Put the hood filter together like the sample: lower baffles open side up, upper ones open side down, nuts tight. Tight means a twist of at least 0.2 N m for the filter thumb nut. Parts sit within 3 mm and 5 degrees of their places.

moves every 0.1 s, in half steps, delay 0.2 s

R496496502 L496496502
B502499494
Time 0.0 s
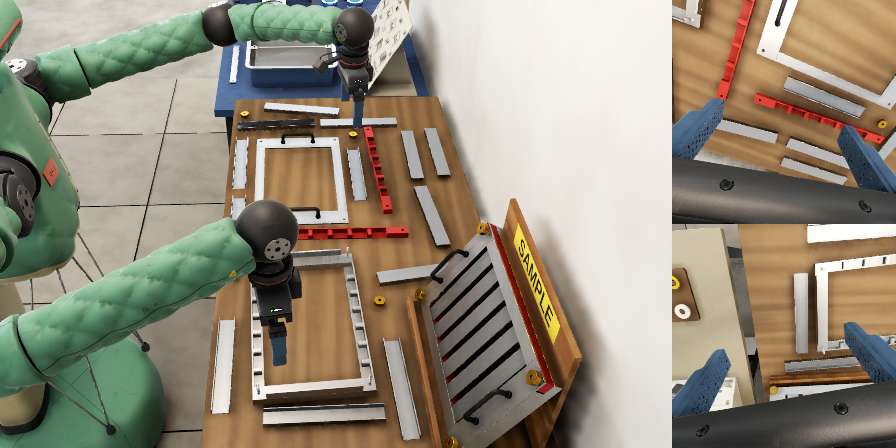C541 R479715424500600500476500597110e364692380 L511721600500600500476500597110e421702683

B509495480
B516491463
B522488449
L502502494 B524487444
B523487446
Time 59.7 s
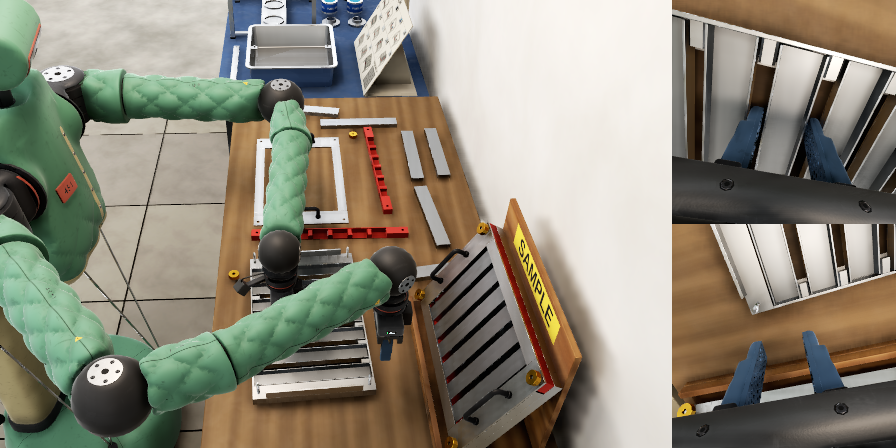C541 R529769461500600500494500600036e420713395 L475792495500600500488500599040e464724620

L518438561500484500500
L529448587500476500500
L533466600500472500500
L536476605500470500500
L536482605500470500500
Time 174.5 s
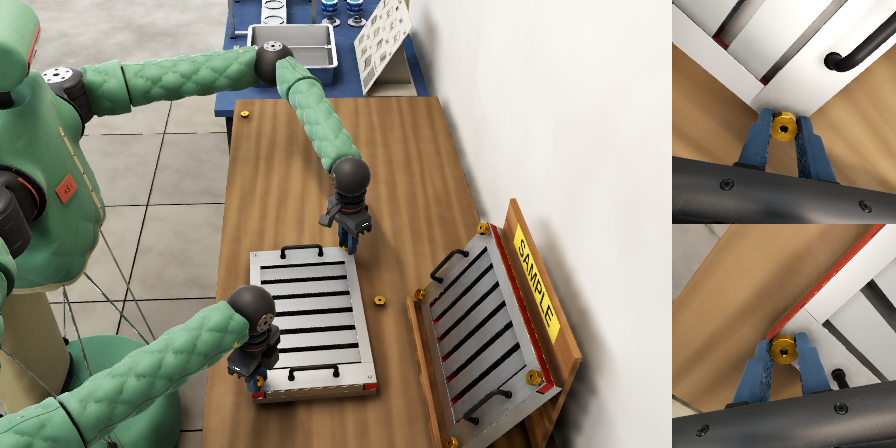C541 R467782447500600500564500577023e369723366 L511782546500600500457500590023e457720661

R498498502500612500500 L501496504500612500500
R498498502500612500500 L501496504500612500500
R498498502500614500500e509500504 L501496504500612498500
R498498502500606500500 L499496504500604498500
R498498502500566500500 L499496504500566500500
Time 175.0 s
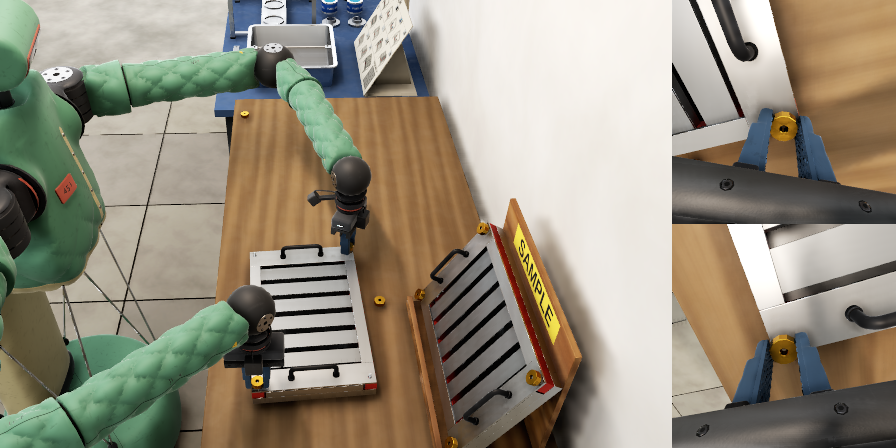C541 R467782447500600500600500496023e369723366 L511782546499600500546500589023e457721661

R498498502500524500500 L500496502500526500500
hold
hold
R498498502500492500515 L500496502500490498515
R498498502500478500510 L500496502500476498510
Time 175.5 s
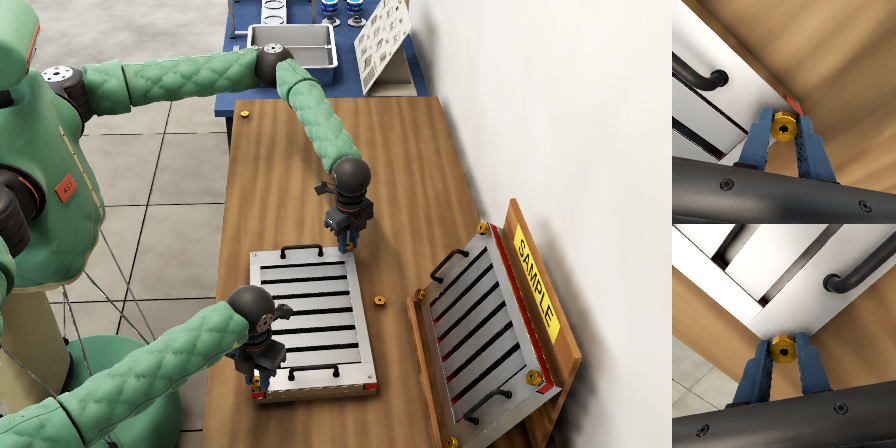C541 R467782447500600500590500457023e369722366 L511782546499600500577500564023e457721661

R498498502500442500500 L500496502500442500500
R498498502500408500500e511498504 L498496502500408500500e502500488
R498496502500388500500 L498496502500388500500
R498494502500386500500 L498496502500386500500
R497496504500386500500 L498498502500386500500
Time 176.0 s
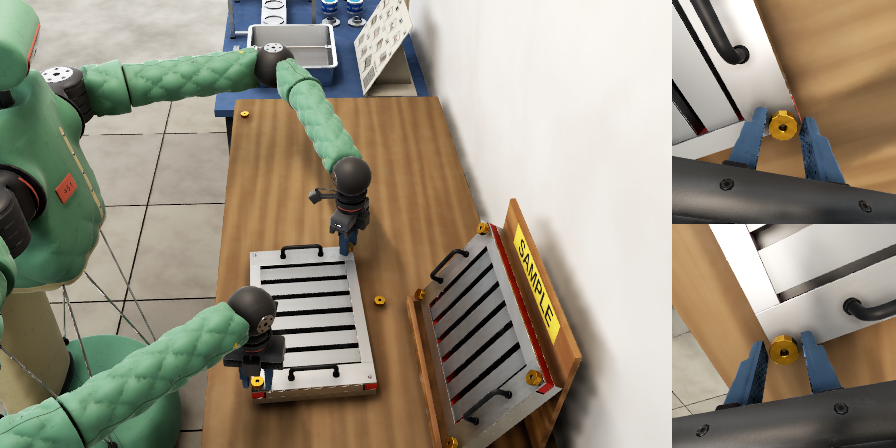C541 R467782447500600500600500506033e369722366 L511782546500600500537500593033e457720661

R497496504500386498500e509498504 L498498502500386500500
R498496502500386498500 L498498502500386498500
R498496502498388500500 L498496502500388498500
R498498502498386500500 L497498504500386500500e502502490
R500496502500388500500e511496506 L500496502498388500500
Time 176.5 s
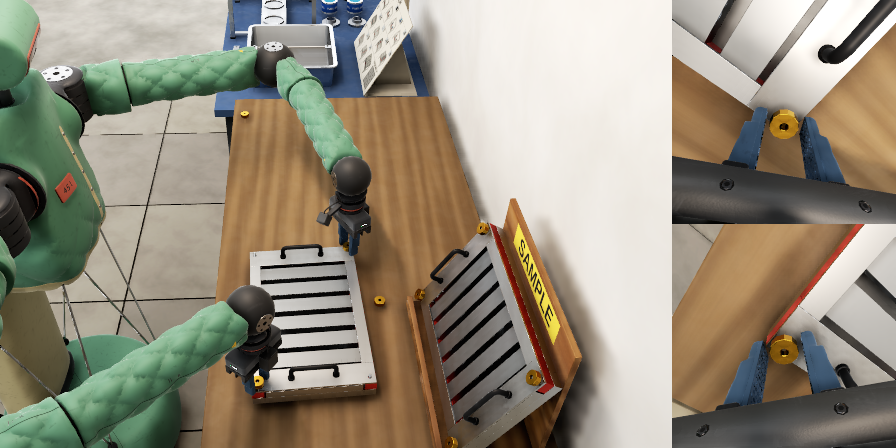C541 R467782447500600500545500589033e369722366 L511782546500600500437500578033e457719661

R498496502500386500500 L498498502500386500500
R500492502500386500500 L498492502500386500500
R496502501500384500500 L495500503500384500500
R500496502500388500500 L500496502500388498500
R498496502500388500500e511498504 L498496502500388498500
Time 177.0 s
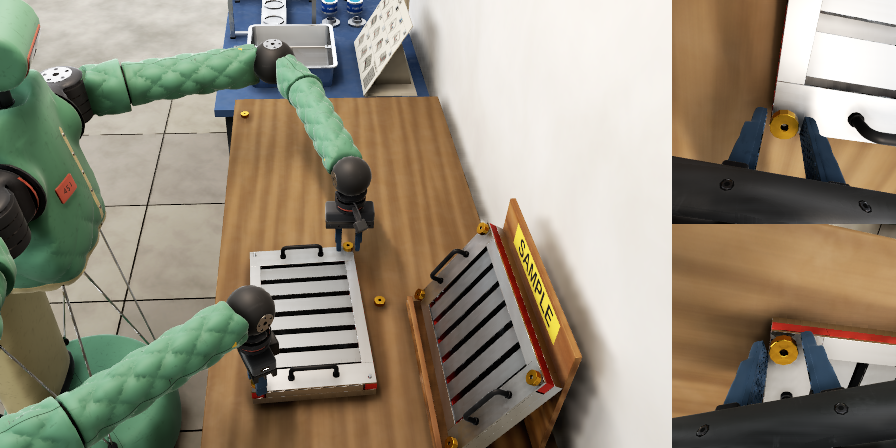C541 R467782447500600500437500577033e369722366 L511782546500600500403500475033e457718661

R498496502500388500500 L498498502500388500500
R498496502500388498500 L498496502500388500500
R498498502500388498500 L498498502500388500500
R498496502498388500500e513498505 L498496502500388500500e505508487
R498496502498388500500 L498496502500388500500
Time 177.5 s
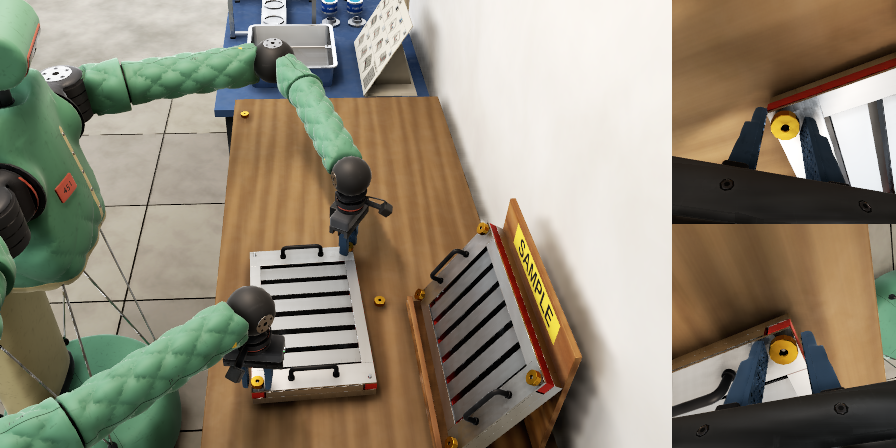C541 R467782447500600501401500484033e369723366 L511782546500600500473500404033e457717661

R499496504500388500500 L498496502500388500500
R498498502500386500500 L498498502500386498500e502498490
R498496502500386498500e509500504 L500498502500386498500
R498496502500386500500 L498496502500386500500
R500492502500386500500 L498492502500386500500
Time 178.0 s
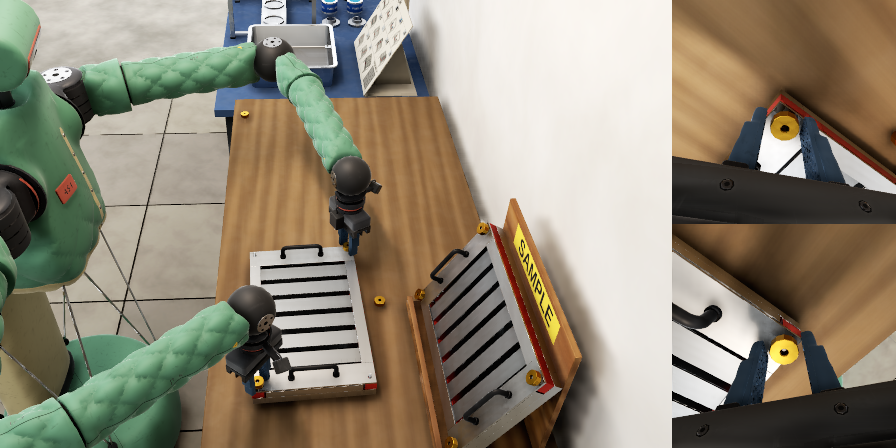C541 R467782447500600500454500411033e369723366 L511782546500600500561500421033e457716661

R497500504500396500482 L497502504500396500482
R500496502500440498500 L500498502500440500500
R498496502500496500500 L498496502500496500500
R498496502500552500500e511494504 L498496502500552500500e505508487
R498496502500592500500 L498496502500592500500
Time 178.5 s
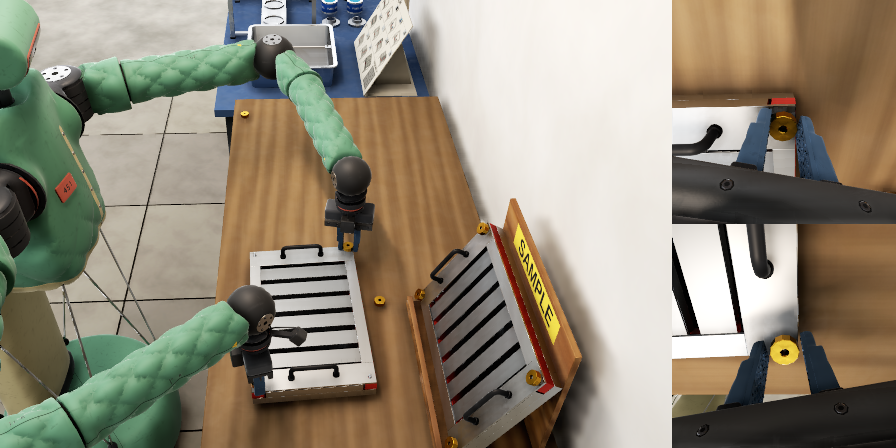C541 R467782447500600500529500404024e369723366 L511782546500600500599500487024e457714660

R498496502500610500500 L498496502500610500500
R498496502500616500500 L496496501500614500500
R498496502500614500500e511498504 L496496501500614500500e504516489
R498496502500614500500 L495496503500614502500
R498496502500612500500 L495496503500612502500
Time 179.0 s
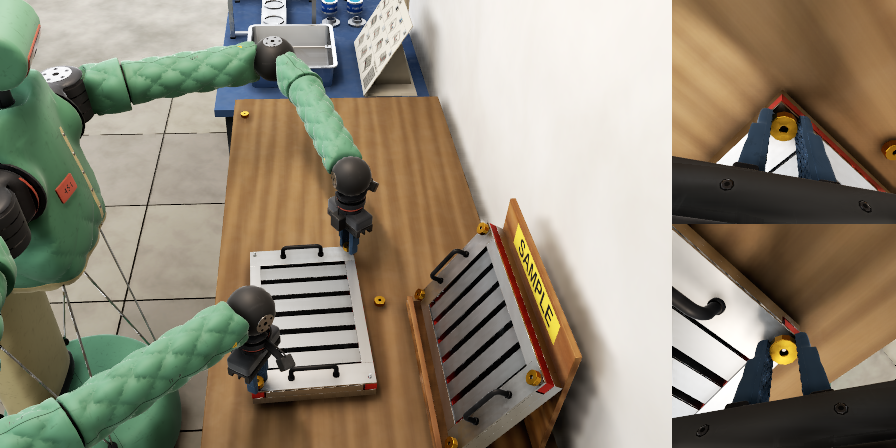C541 R467782447500600500445500416023e369723366 L512782546500600500554500416023e457715661

R498496502500612500500 L495496503500614500500
R498496502500614500500e511500504 L497496504500616500500
R498496502500614500500 L497496504500612500500
R498496502500614500500 L497496504500612500500
R498496502500614500500 L497496504500614500500
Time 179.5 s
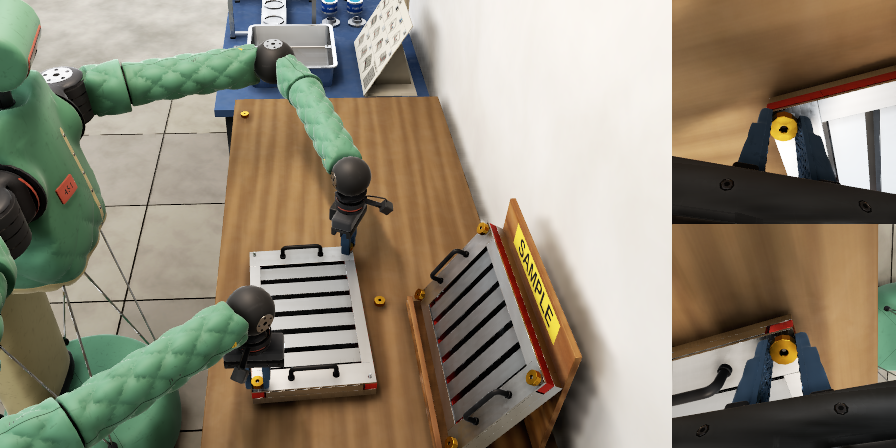C541 R467782447500600500400500505023e369722366 L511782546500600500454500411023e457717661

R498496502500614500500e511498504 L497496505500614500500e505504487
R498496502500616500500 L497496505500614500500
R498496502500612500500 L499496506500612500500
R498496502500612500500 L499496506500612500500
R498496502500612500500e509498504 L499496506500612500500
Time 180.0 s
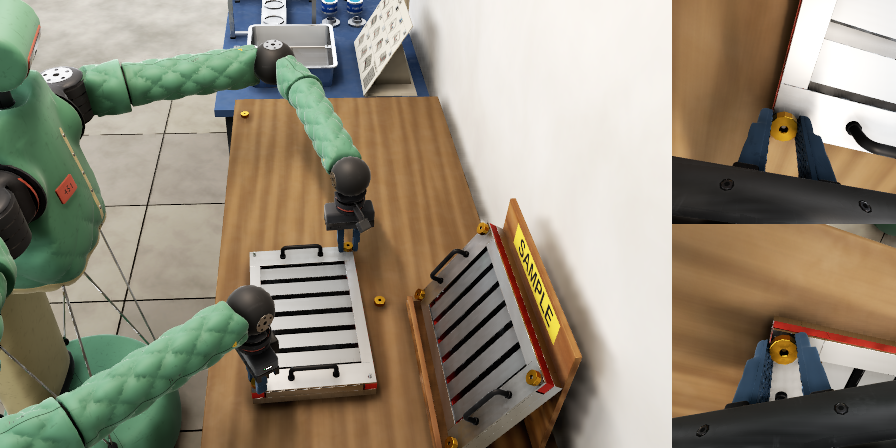C541 R467782447500600500454500589023e369722366 L511782546500600500400500495023e457718661

R498496502500612500500 L501496506500612500500
R498496502500616500500 L501496506500616500500
R498496502500614500500 L501496504500614500500
R498496502500616500500e507500504 L501496504500614500500
R498496502500612500500 L501496504500612498500
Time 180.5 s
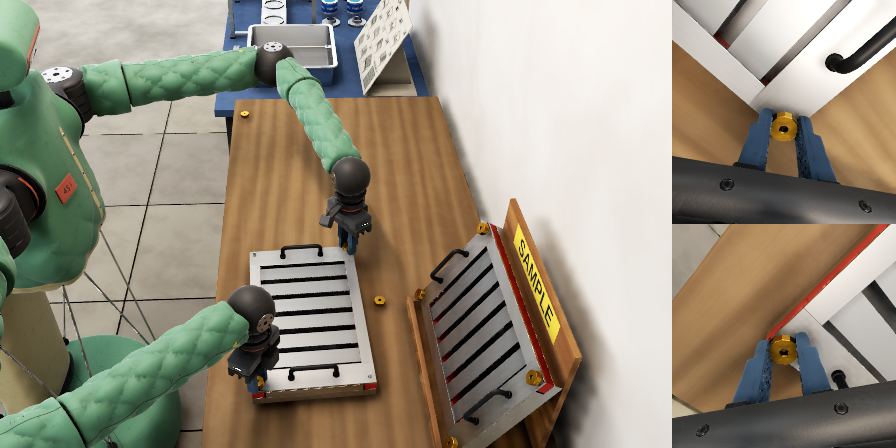C541 R467782447500600500554500584023e369722366 L511782546500600500446500584023e457720661

R498496502500614500500 L501496504500614498500
R498496502500612500500e507500504 L501494504500612500500
R498496502500616500500 L502494502500614500500
R498494502500604500500 L502494502500604498500
R498494502500566500500 L502494502500566500500
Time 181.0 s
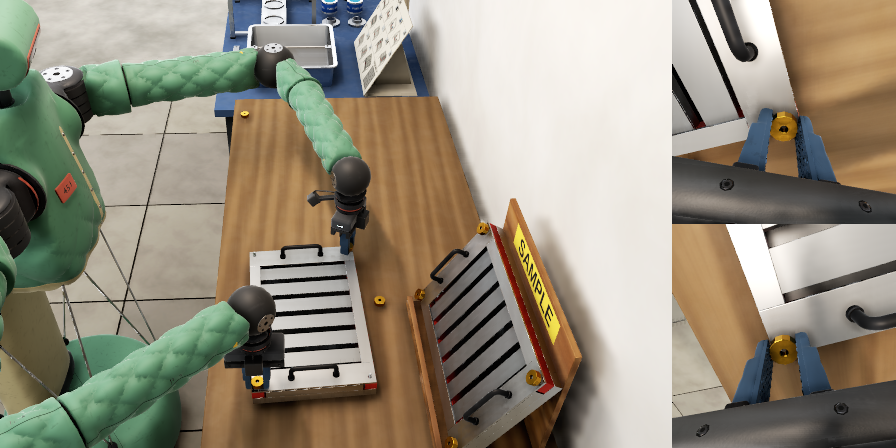C541 R467782447500600500600500496023e369722366 L511782546499600500546500589023e457721661

R498494502500526500500
L502494502498504500500
hold
hold
L498496502500500500500
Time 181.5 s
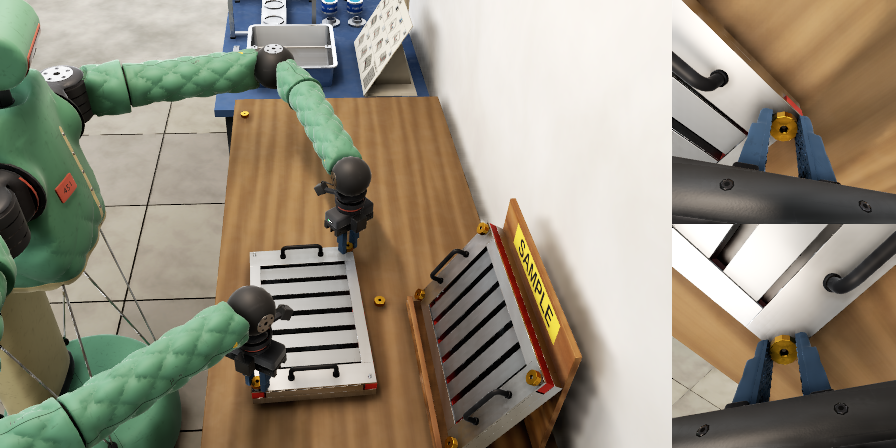C541 R467782447500600500590500457023e369723366 L511782546499600500577500564023e457721661

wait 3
R498494502500492500514 L500496502500490500514
R498494502500478500510 L500494502500476500510
R498494502500442500500 L500494502500442498500
R498496502500408500500 L500496502500408498500
R498498502500390500500 L498498502500388500500
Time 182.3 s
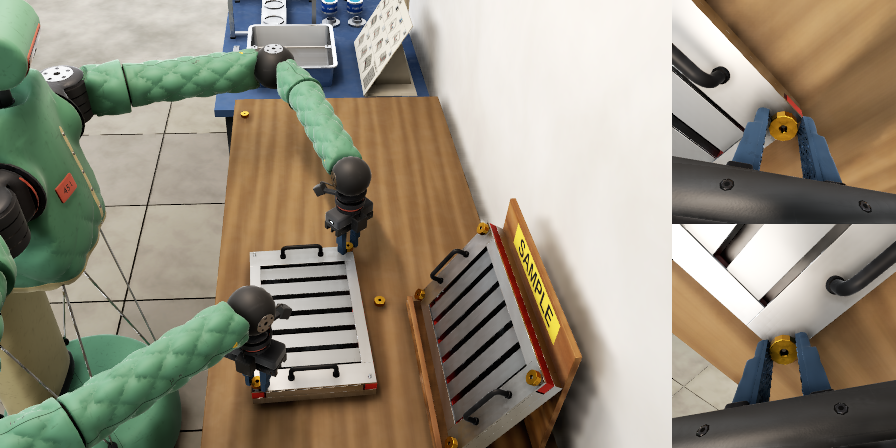C541 R467782447500600500593500463029e369723366 L511782546500600500572500570037e457721661

R498498502500386500500e510500502 L498498502498386500500
R498496502500386500500 L498498502498386500500
R497496504500388500500 L498498502500388500500
R497496504500386500500 L498498502500386500500
R498496502500384500500e512506502 L498496502500386500500e504500489
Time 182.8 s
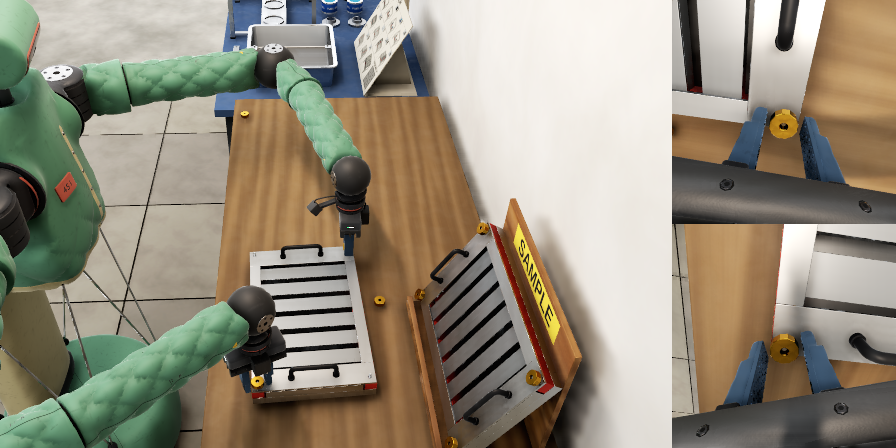C541 R467782447500600500578500563033e369723366 L511782546500600500475500597033e457721661

R498496502500384500500 L497496504500384500500
R498496502500386500500 L498496502500384500500
R498496502500388500500 L498496502500386500500
R500498502500384500500 L498496502500386500500
R500498502500386500500 L500496502500388498500
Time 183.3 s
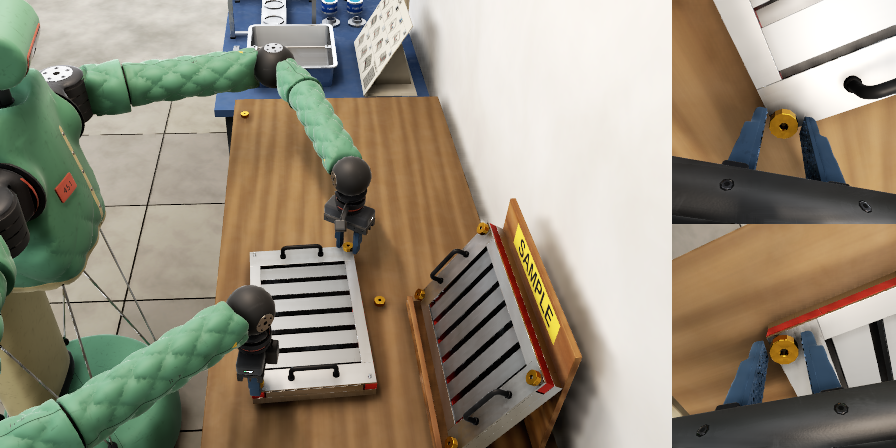C541 R467782447500600500485500599033e369724366 L511782546500600500404500527033e457721661

R498496502500388498500e512488502 L500498502500388498500e502498488
R498496502500386498500 L498498502500384500500
R498494502500388500500 L496494501500388500500
R498498502500384500500 L498496502500386500500
R500496502500388500500 L500496502500388498500
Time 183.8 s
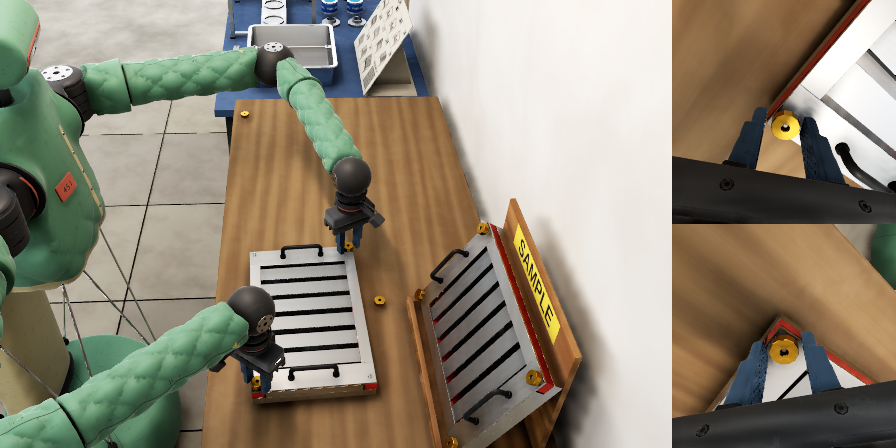C541 R467782447500600500412500547033e369723366 L511782546500600500421500438033e457720661

R498496502498386498500e512498502 L498498502500386498500
R498496502500386498500 L498496502500386500500
R498496502500386500500e508502500 L498496502500384500500e504500489
R498496502500386500500 L498496502500386500500
R498496502500384500500e511498504 L498498502500386500500e502504488
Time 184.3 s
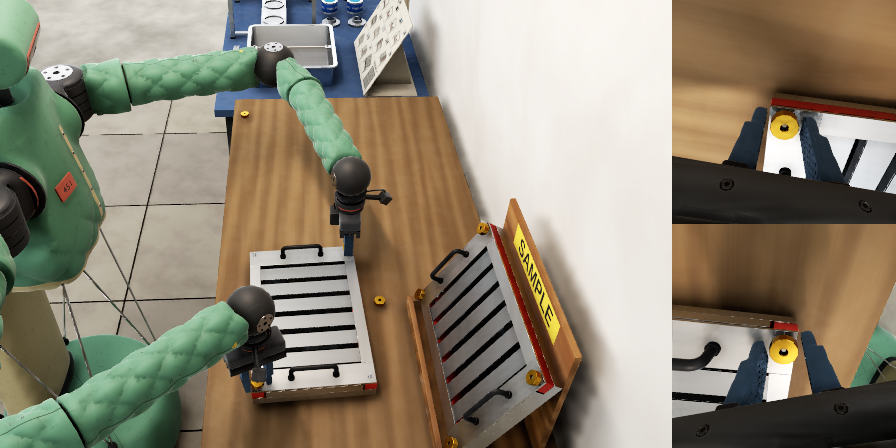C541 R467782447500600500421500438033e369723366 L511782546500600500524500403033e457719661

R498496502500386500500 L498500502500386500500
R500496502500388498500 L498498502500386500500
R498498502500396498482 L498496502500394500482
R498496502500442500500 L498496502500442500500
R497496504500496500500 L498496502500498500500
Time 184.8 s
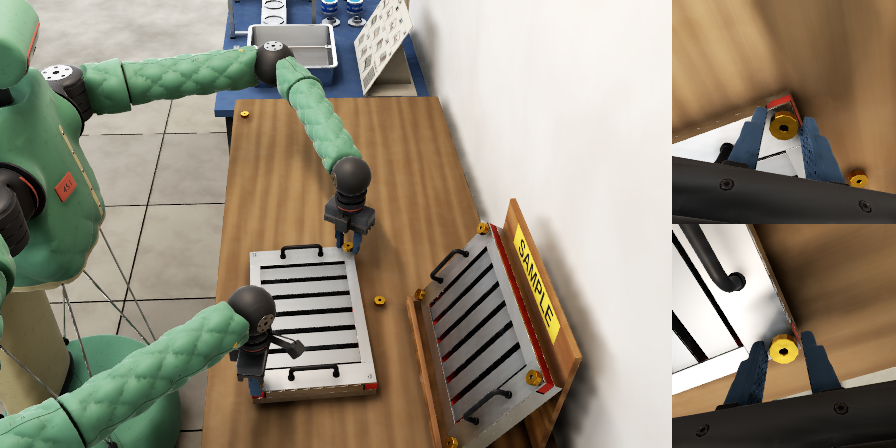C541 R467782447500600500514500401033e369723366 L511782546500600500596500472033e457719661

R498496502500552500500e511496504 L500496502500554500500e502508488
R498496502498592500500 L500496502500592500500
R498496502498610500500 L498496502500608500500
R498496502500614500500e512506502 L498496502500614500500e504504489
R498496502500616500500 L498496502500616500500
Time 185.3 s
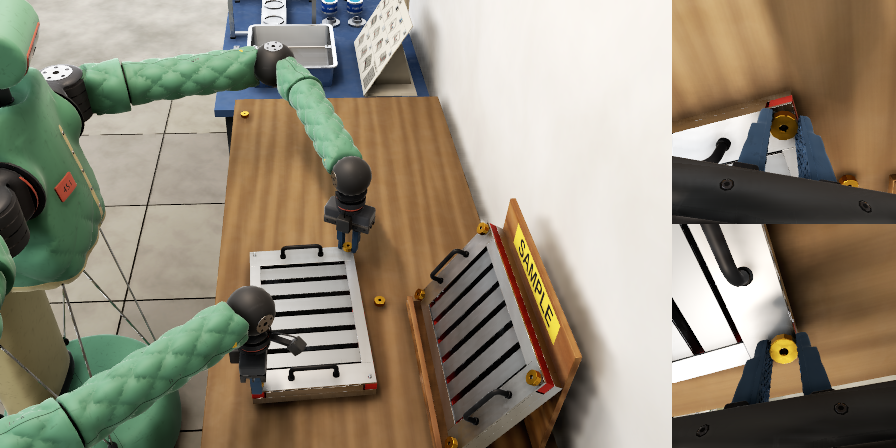C541 R467782447500600500495500400024e369723366 L511782546499600500589501454023e457719661

R498496502500612500500e511498504 L498496502498612500500e503506486
R498496502500614500500 L497496504498614500500
R498496502500612500500 L497496504498612500500
R498496502500614500500 L497496504500614500500
R498496502500616500500e512500502 L497496504500616500500
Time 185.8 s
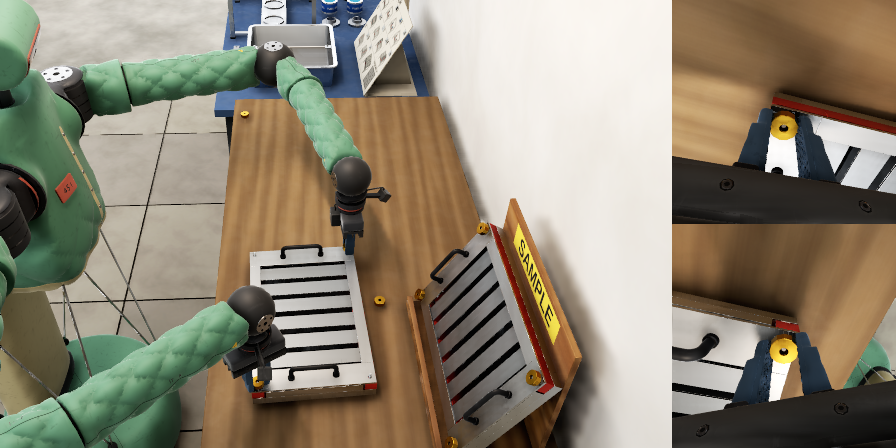C541 R467782447500600500411500454024e369723366 L511782546500600500505500400023e457719661

R498496502500614500500 L497496504500614500500
R498496502500612500500 L497496504500614500500
R496494501500614502500 L497496504500614500500
R496494501500614502500e514500503 L497496505500612500500
R496494501500614500500 L499496506500612500500
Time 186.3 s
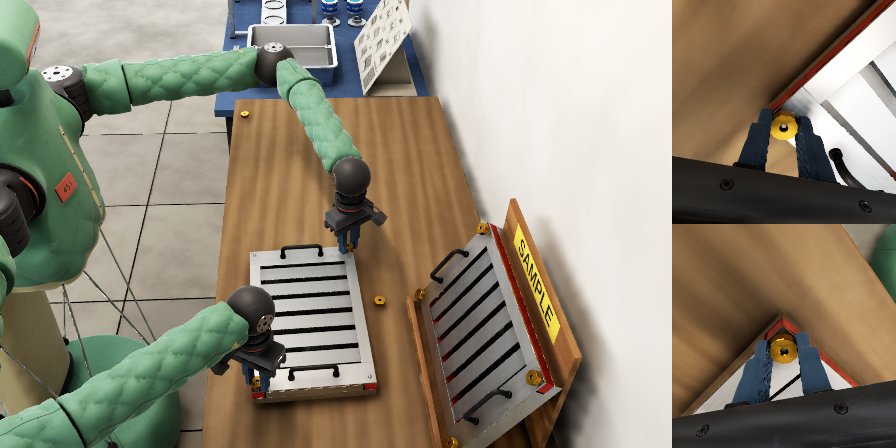C541 R467782447500600500422500562024e369723366 L511782546500600500411500455023e457720661

R498494502500612500500 L499496506500612500500
R496494501500614500500e514500503 L499496506500614500500
R498494502500614500500 L499496506500614500500
R498494502500614500500 L499496504500614500500
R498494502500614500500 L499496504500614500500
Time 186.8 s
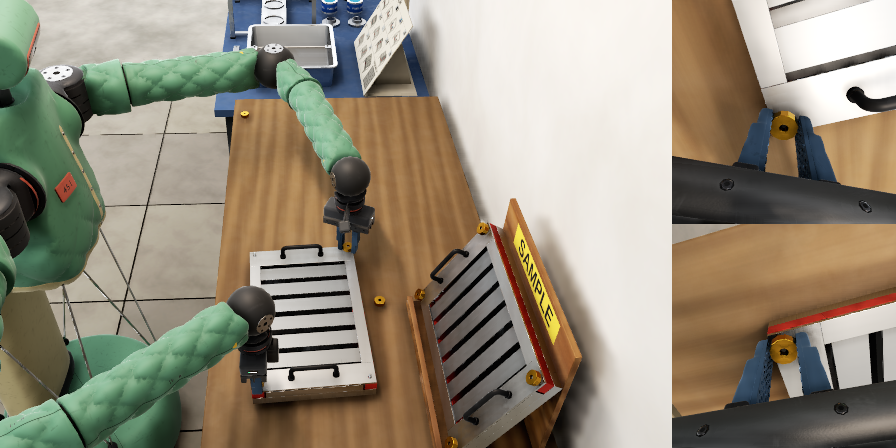C541 R467782447500600500504500600024e369723366 L511782546500600500411500545023e457721661

R498494502500612500500e514500503 L499496504500612500500
R498494502500612500500 L499496504500612500500
R498494502500614500500e512502502 L501496504500614500500e505502487
R498494502500612500500 L501496504500612500500
R498494502500612500500e512500502 L499496504500612500500
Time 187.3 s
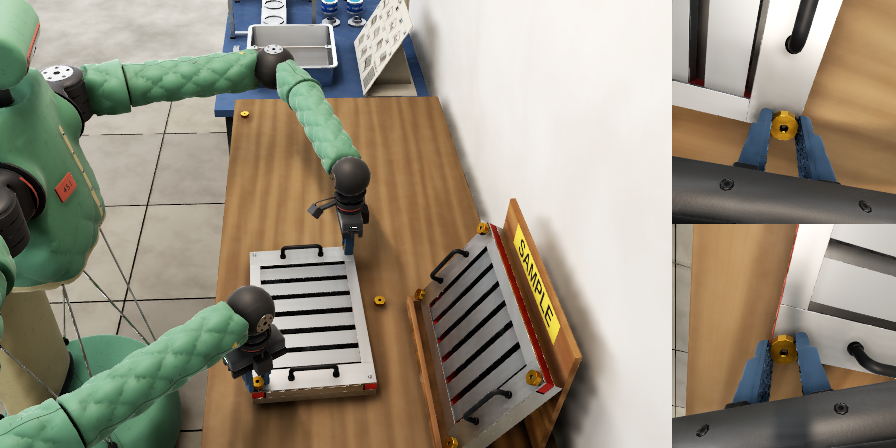C541 R467782447500600500589500546023e369723366 L511782546500600500495500600023e457722661

R498494502500606500500 L499496504500606500500
R498494502500570500500 L499496504500568500500
L500496502500524500500
hold
L500496502500500500500
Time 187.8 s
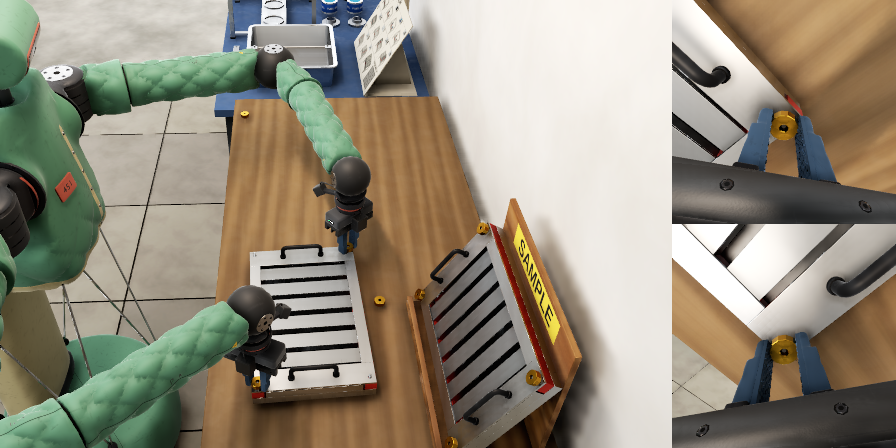C541 R467782447500600500591500458023e369723366 L511782546500600500576500565023e457721661

hold
L498496502
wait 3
R498494502500492500514 L500496502500492500514
R498494502500478500510 L500496502500478500510
R498494502500444500500 L500496502500442500500
R498494502500408500500 L500496502500406500500
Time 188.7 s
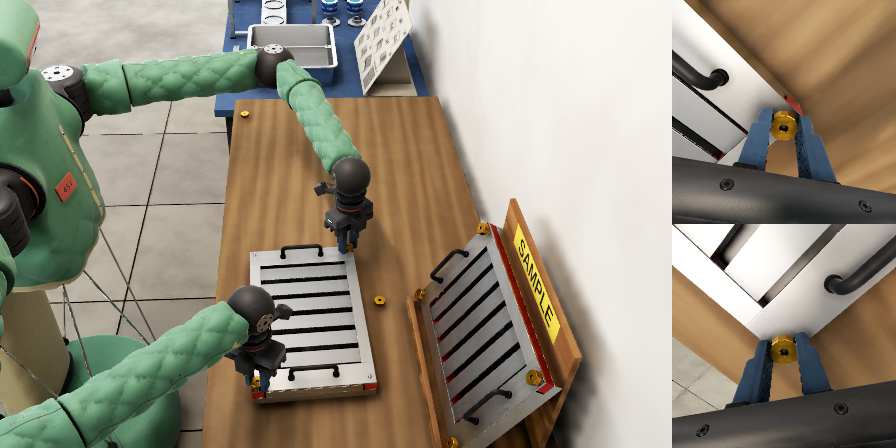C541 R467782447500600500592500461023e369723366 L511782546500600500574500567023e457721661

R498496502500392502500 L498496502500390500500
R498498502500386502500e514500503 L498496502500386500500
R498498502500386500500 L498498502500386500500
R498496502500384500500 L497498504500386500500
R498496502500388500500 L497496504500388500500e504504491
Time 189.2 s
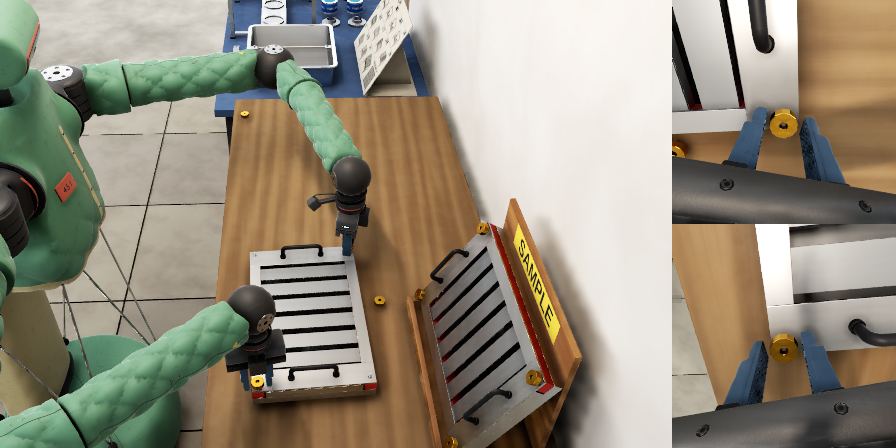C541 R467782447500600500593500536033e369724366 L511782546500600500506500600033e457722661

R498496502500386500500 L498496502500386498500
R498496502500386500500 L498496502500386498500
R498498502500386500500e514500503 L498498502500386500500
R500496502500388500500 L500498502498388500500e505504487
R500494502500388500500 L498498502500388500500
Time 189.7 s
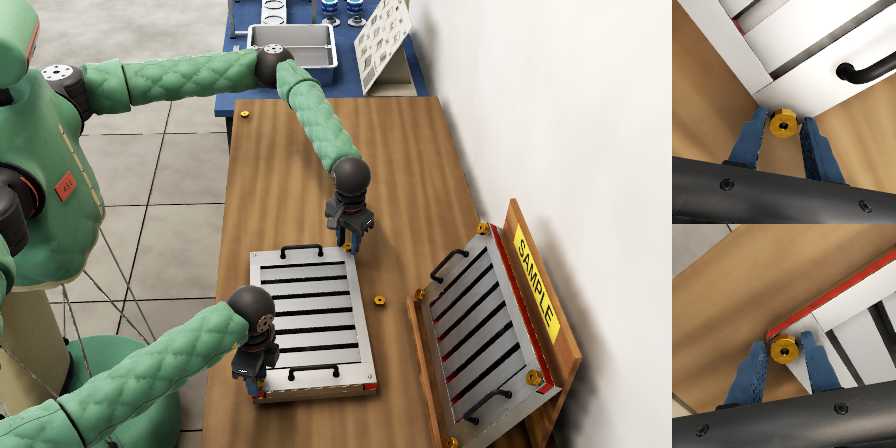C541 R467782447500600500515500599033e369724366 L511782546500600500416500555033e457721661

R497496504500386500500 L498494502500386500500
R498498502500388498500 L498498502500388500500
R498496502500386498500 L498496502500386498500
R498496502500386500500e510506502 L498498502500386498500e504502489
R498496502498388500500e514498503 L498496502500388500500
